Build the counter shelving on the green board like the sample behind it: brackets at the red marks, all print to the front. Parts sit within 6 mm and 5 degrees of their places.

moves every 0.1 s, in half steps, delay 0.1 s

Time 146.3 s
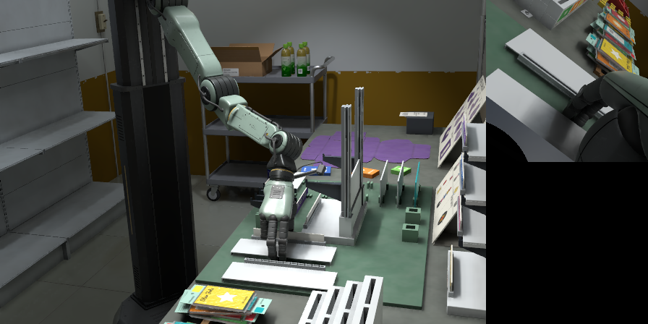C518 R517669606500600501469501405091t519501648i530611650m508612649r487548579e476587705

Rt500519501i500490501m500492500
Rt500519500i500489501m500490500r500500497
Rr500500497
Rt501518500r500500497
Rr500501497
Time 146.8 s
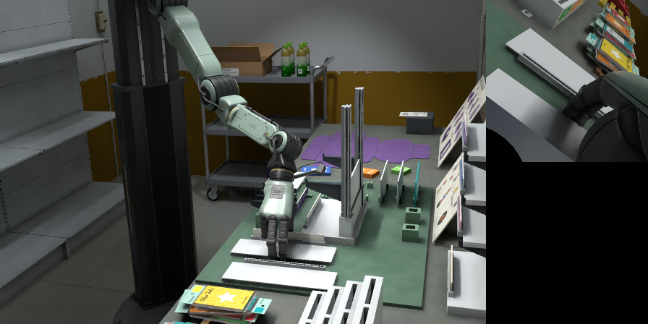C518 R517669606500600501469501405089t519503649i531611650m509611649r487548573e476587704

R500498500r500501497
R500476500
R500450500r500501497
R498424501500498500500
R497408503
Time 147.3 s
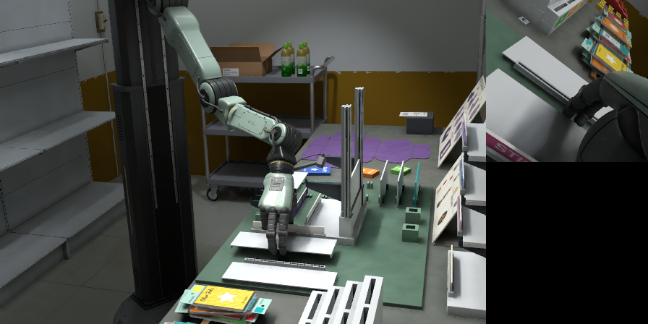C518 R517659606501600501470502405089t519503649i531611650m509611649r486550569e474590707

R497398505500498500500m499491500r500502499
R499396504500496500500
R499396511501492502500
R496400520503488501500
R496414537502482499500
